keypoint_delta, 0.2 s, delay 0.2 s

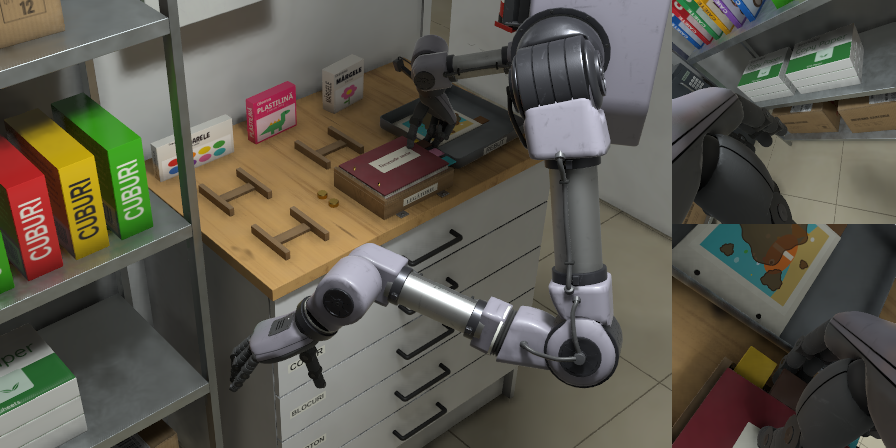R 180 1178 1902, -38 87 -32, 67 50 55, 37, tips 15 22 124, 23 73 125, 5 74 126, -11 40 66, -27 37 60. L -85 1060 1062, 0 100 0, 98 0 -22, 96, tips 15 12 123, 26 -105 124, 5 -106 125, -16 -106 122, -40 -102 103. Base. Camera 1239, 0 59 81, 100 0 0

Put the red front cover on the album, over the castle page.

R527500522491487493481491485t500500500i500498500m500498499r500500500l500500500 L500500500
